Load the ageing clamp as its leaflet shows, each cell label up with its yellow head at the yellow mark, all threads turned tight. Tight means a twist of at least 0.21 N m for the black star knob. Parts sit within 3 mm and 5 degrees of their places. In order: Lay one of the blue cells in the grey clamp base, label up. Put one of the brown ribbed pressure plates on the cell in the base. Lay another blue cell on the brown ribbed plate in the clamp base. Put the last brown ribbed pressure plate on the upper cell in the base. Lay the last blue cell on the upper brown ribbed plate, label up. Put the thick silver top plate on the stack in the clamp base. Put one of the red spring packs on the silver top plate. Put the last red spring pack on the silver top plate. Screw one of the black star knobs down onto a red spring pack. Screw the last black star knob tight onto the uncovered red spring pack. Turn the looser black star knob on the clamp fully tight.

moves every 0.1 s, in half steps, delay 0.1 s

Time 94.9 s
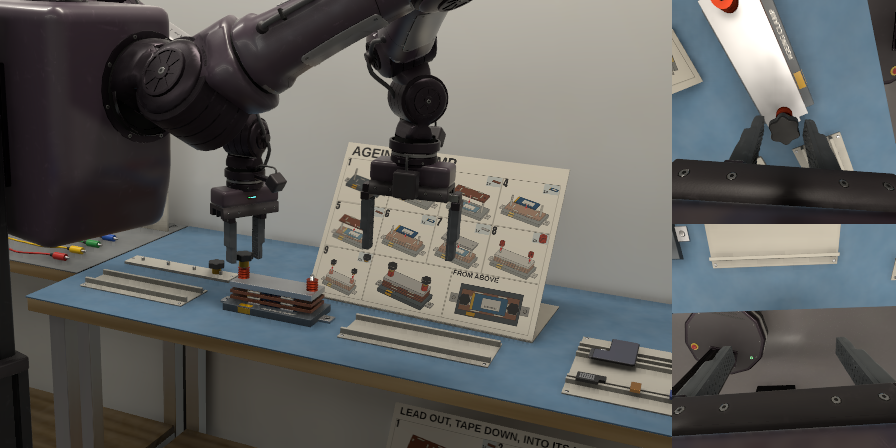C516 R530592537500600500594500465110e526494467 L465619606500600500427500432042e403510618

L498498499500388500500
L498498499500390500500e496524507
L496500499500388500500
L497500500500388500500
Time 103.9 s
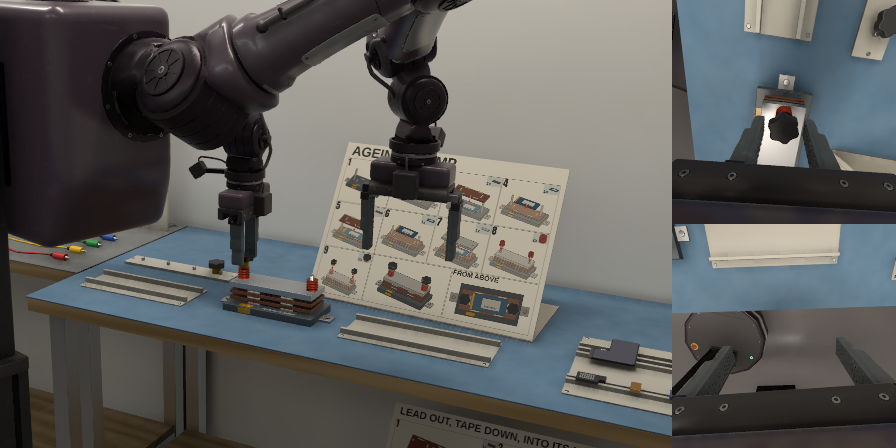C516 R530592537500600500594500465110e526494467 L465619606500600500525500597041e399522622

L497500500500388500500
L497498500498406499500e499516502
L497498500498430499482
L496498499500462500500
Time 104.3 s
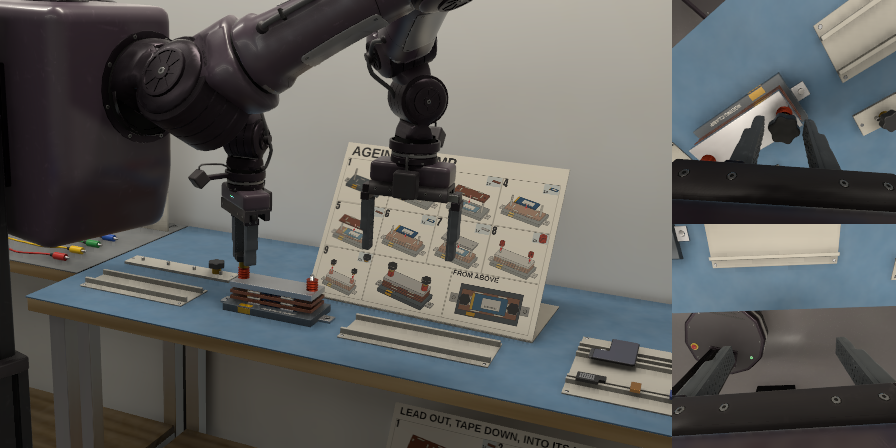C516 R530592537500600500594500465110e526494467 L465619606500600500447500585041e398524623

L496500499
hold
L497500500500506500500
L497500500500528500500
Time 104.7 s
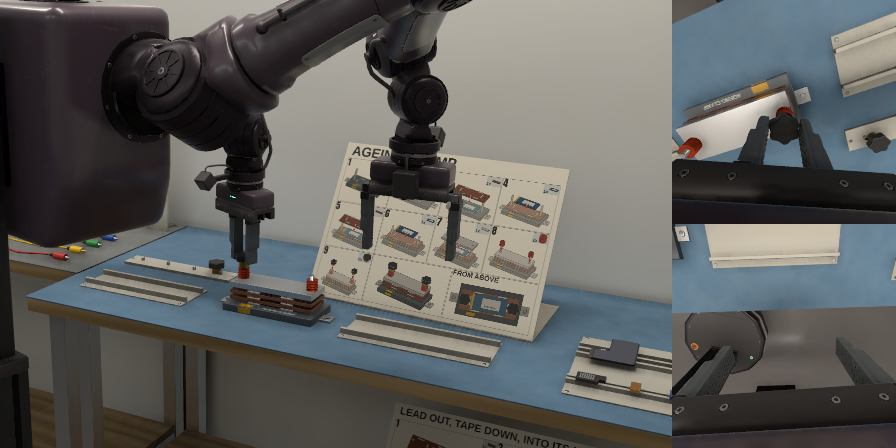C516 R530592537500600500594500465110e526494467 L465619606500600500434500575031e398525623

L498500499500554500491
L498500499500584500500e509480495
L498500499500604500500
L497500500500612500500
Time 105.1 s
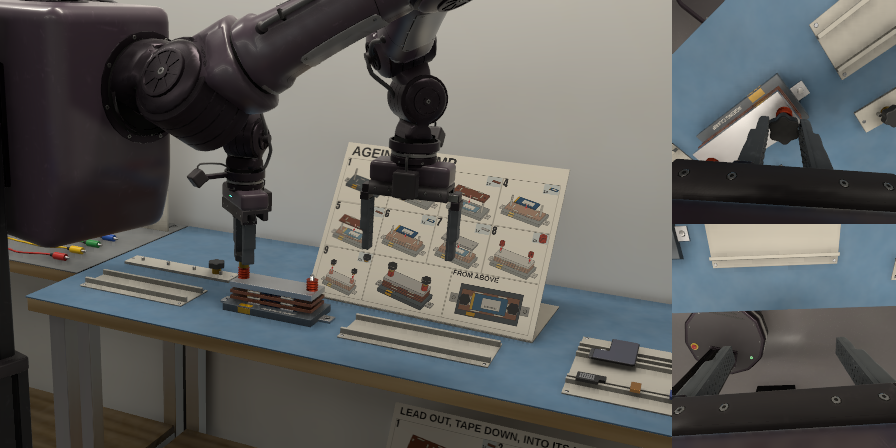C516 R530592537500600500594500465110e526494467 L465619606500600500468500595031e399523622

L497500500500616500500e509472492
L497500500500616500500
L497500500500616500500
L497500500500616500500e512472489
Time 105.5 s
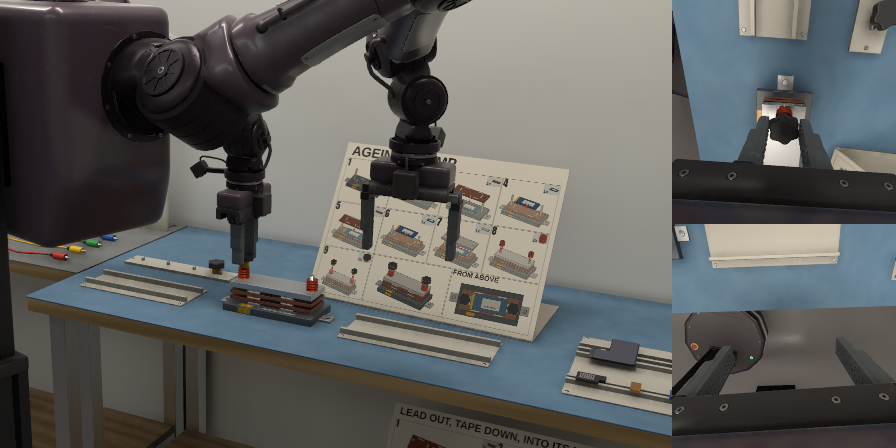C516 R530592537500600500594500465110e526494467 L465619606500600500551500586031e401517621

L497500500500614500500
L498500499500614500500e515470484
L497500500500616500500
L497500500500616500500e508490494
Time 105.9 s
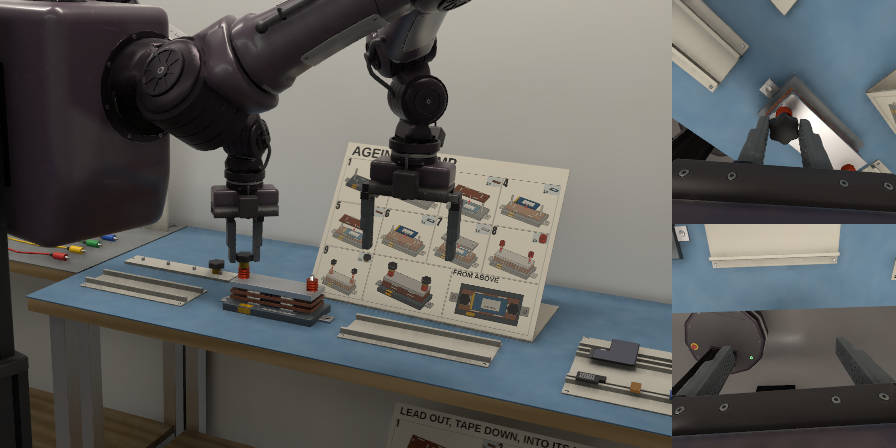C516 R530592537500600500594500465110e526494467 L465620606500600500599500515031e403510618

L497500500500616500500e502504501
L497500500500614500500
L497500500500614500500e503502500
L498500499500616500500
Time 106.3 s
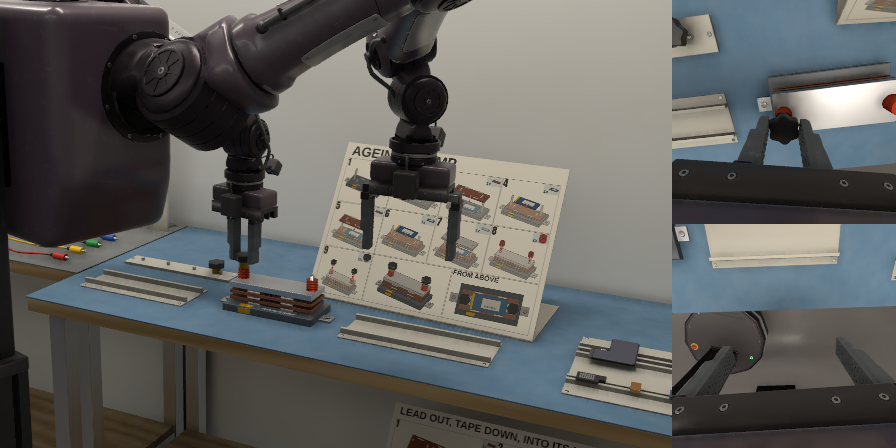C516 R530592537500600500594500465110e526494467 L465620606500600500575500434031e404508617

L498500499500616500500e502504501
L498500499500616500500e498512506
L498500499500614500500
L498500499500614500500e503502500
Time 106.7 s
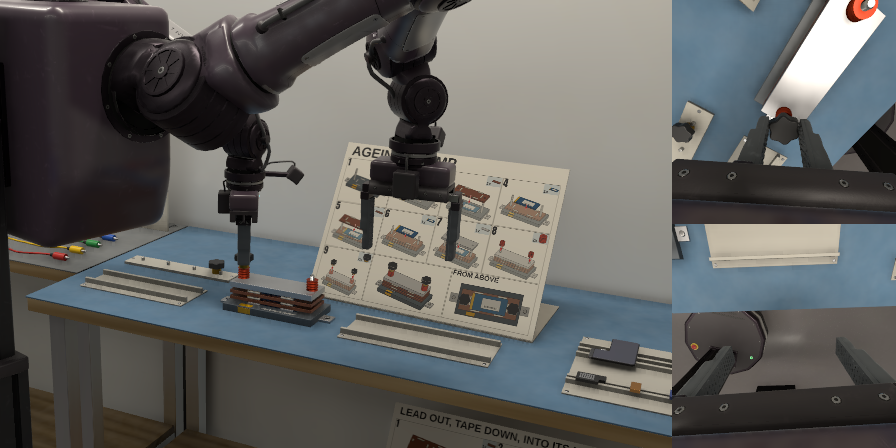C516 R530592537500600500594500465110e526494467 L465620606500600500496500400031e404509617

L498500499500616500500e502504501
L498500499500616500500e503502500
L498500499500616500500e503502500
L498500499500616500500e505498497
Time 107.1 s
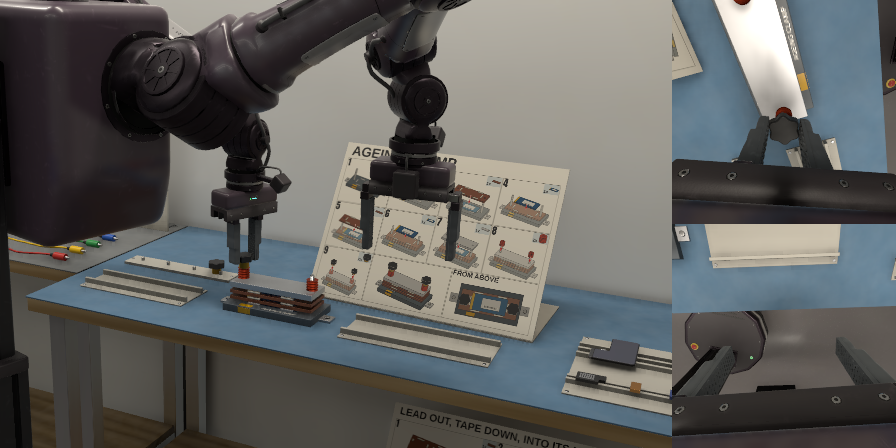C516 R530592537500600500594500465110e526493467 L465620606500600500421500439031e404508617

L498500499500610500500
L498500499500594500500
L498500499500570500500
L498500499500538500500
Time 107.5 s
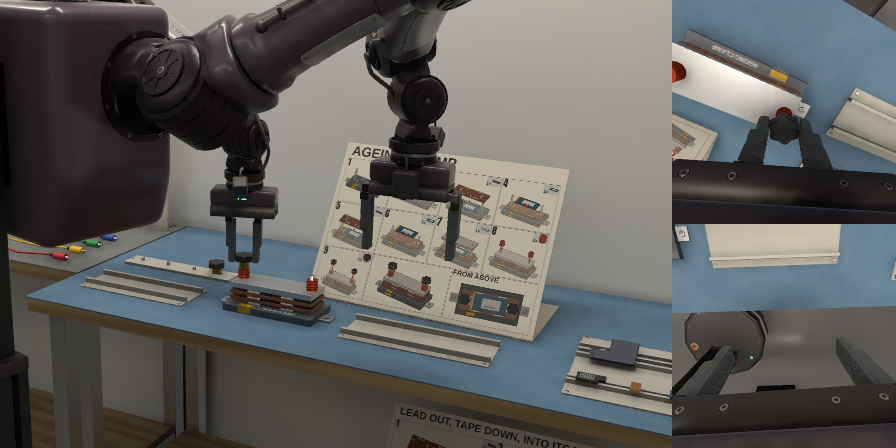C516 R530592537500600500594500465110e526494467 L465620606500600500401500515031e405506615

hold
L498500499500502500500
hold
L498500499500500500510
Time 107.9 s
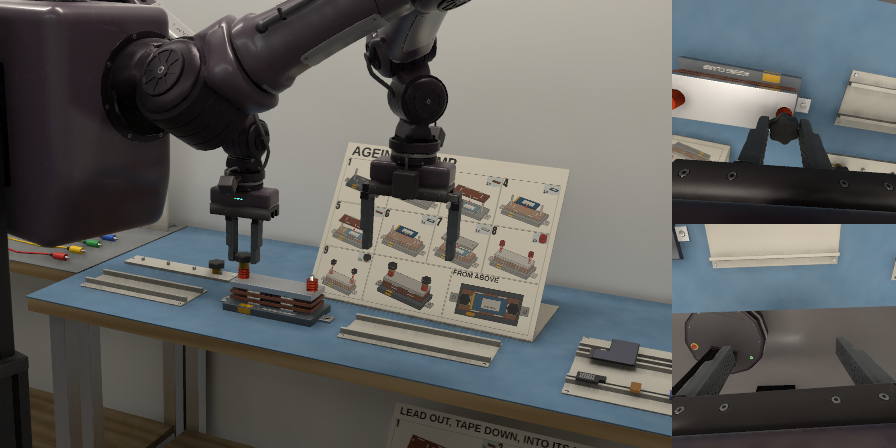C516 R530592537500600500594500465110e526494467 L465620606500600500405500532031e406504615

L498500499500500500508
hold
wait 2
L497498500
L496494502
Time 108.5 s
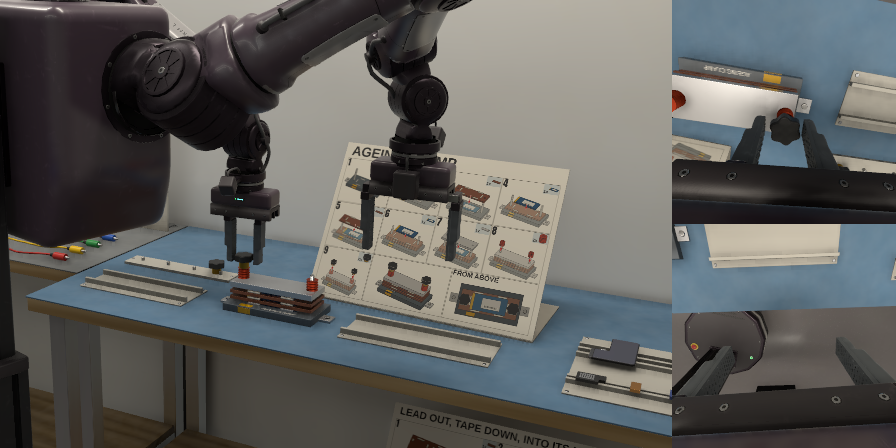C516 R530592537500600500594500465110e526494467 L466620606500600500405500532039e406504615

L496472502500496500500
L495454503498488499505
L490460515498456499500
L484478529500422500500
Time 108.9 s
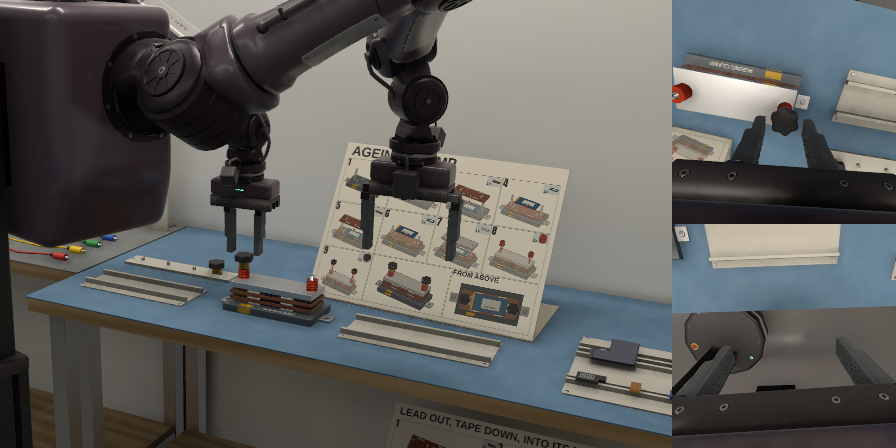C516 R530592537500600500594500465110e526494467 L465615606500600500404500528039e403502614

L482492534500406500500
L481498536500402500500
L481500536500400500500
L482500534500398500500
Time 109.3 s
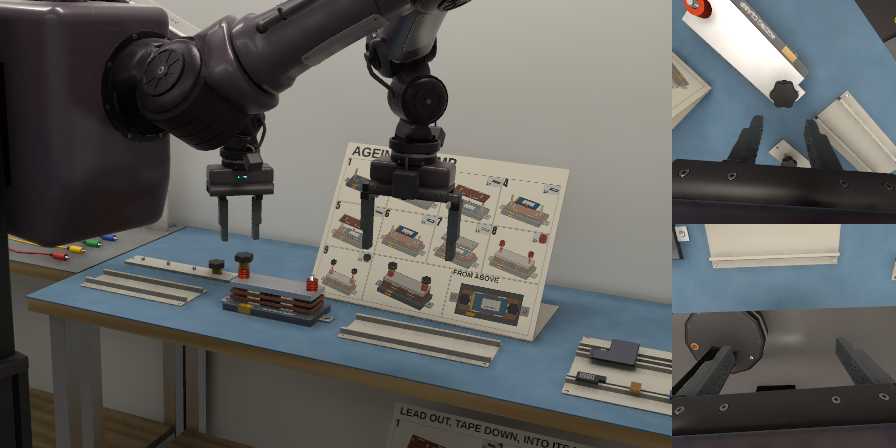C516 R530592537500600500594500465110e526494467 L462612613500600500407500463044e397505619

L482500534500398500500
L482500534500400500500e483522512
L481504536500400500500e484520510
L481506536500400500500e484524510
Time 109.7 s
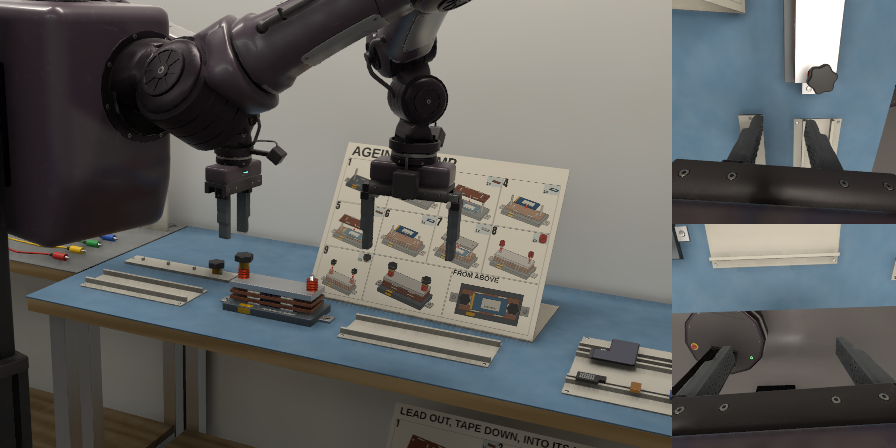C516 R530592537500600500594500465110e526494467 L459612621500600500460500409044e391510622

L481508536500398500500e484528510
L482506534500398500500e485526509
L482506534500400500500e486522507
L482508534500400500500
